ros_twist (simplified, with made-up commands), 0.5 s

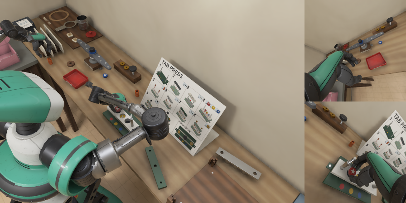R 448 -36 74, 0 1 -100, 95 -30 0, 23, tips 15 25 125, 24 64 125, 6 62 125, -10 43 56, -22 41 51. L 437 412 256, 0 0 -100, -100 -1 0, 37, tips 15 -20 124, 24 -73 126, 7 -73 126, -10 -40 66, -22 -39 60. Base. Camera -132 -597 1064, 55 33 -77, 52 -85 0

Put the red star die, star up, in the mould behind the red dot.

right_twist: {linear: {x: -0.004, y: -0.003, z: -0.019}, angular: {x: 0.00, y: 0.00, z: 0.00}}
right_gripper: {position: 0.007}
right_thumb: {thumb_x: 0.000, thumb_y: 0.000, thumb_z: 0.000}
right_index: {index_x: 0.000, index_y: 0.000, index_z: 0.000}
right_middle: {middle_x: 0.000, middle_y: 0.000, middle_z: 0.000}
right_ring: {ring_x: 0.000, ring_y: 0.000, ring_z: 0.000}
right_little: {little_x: 0.000, little_y: 0.000, little_z: 0.000}
left_twist: {linear: {x: 0.000, y: 0.000, z: 0.000}, angular: {x: 0.00, y: 0.00, z: 0.00}}
left_gripper: {position: 0.037}
left_thumb: {thumb_x: 0.000, thumb_y: 0.000, thumb_z: 0.000}
left_index: {index_x: 0.000, index_y: 0.000, index_z: 0.000}
left_middle: {middle_x: 0.000, middle_y: 0.000, middle_z: 0.000}
left_ring: {ring_x: 0.000, ring_y: 0.000, ring_z: 0.000}
left_little: {little_x: 0.000, little_y: 0.000, little_z: 0.000}
cmd_vel: {linear: {x: 0.000, y: 0.000}, angular: {z: 0.000}}
